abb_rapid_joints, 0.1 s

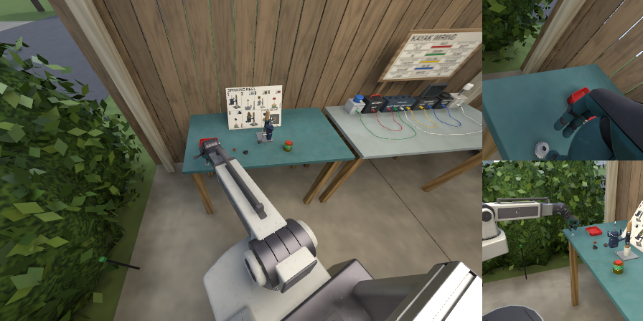R joints 1 80 68 2 -43 -3, 701 12 58, 1 0 -100, 100 2 1, 27, tips 15 27 121, 24 68 123, 6 68 123, -9 31 79, -18 32 70. Torso joints 670. Base. Camera 21 134 826, 56 -31 -77, -48 -88 0
MoveAbsJ [0.7,80.3,68.1,1.7,-43.0,-2.5], vmax, fine, tool0;
g_MoveTo 26.5;
Set_thumb [15.0,26.8,121.4];
Set_index [24.0,68.5,122.9];
Set_middle [6.0,68.2,123.0];
Set_ring [-8.8,31.2,78.7];
Set_little [-17.9,32.4,70.2];
Set_torso [670.3];
Set_base [0.0,0.0,0.0];

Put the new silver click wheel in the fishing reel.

MoveAbsJ [0.7,77.9,72.8,1.8,-40.6,-2.6], vmax, fine, tool0;
g_MoveTo 26.7;
Set_thumb [15.1,26.6,121.5];
Set_index [24.1,69.0,122.6];
Set_middle [6.0,67.7,122.9];
Set_ring [-8.9,31.0,78.0];
Set_little [-17.6,32.6,70.8];
Set_base [0.1,-0.1,0.0];
